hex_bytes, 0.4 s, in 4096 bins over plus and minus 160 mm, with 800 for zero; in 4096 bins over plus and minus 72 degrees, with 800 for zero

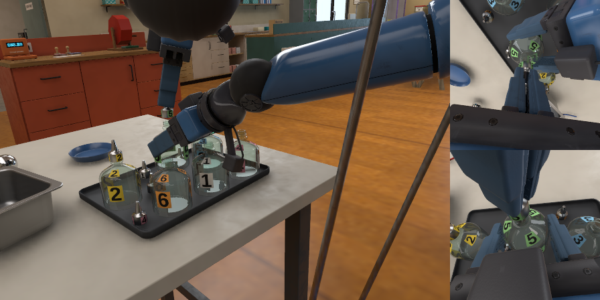R -111 200 605, -68 52 52, 61 0 79, 64. L -111 119 607, -25 97 -5, 19 0 -98, 8. Base. Camera 282, -2 34 94, 100 5 0

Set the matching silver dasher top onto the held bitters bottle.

8008008008008008006CE8217F989C800800800FF8800800800
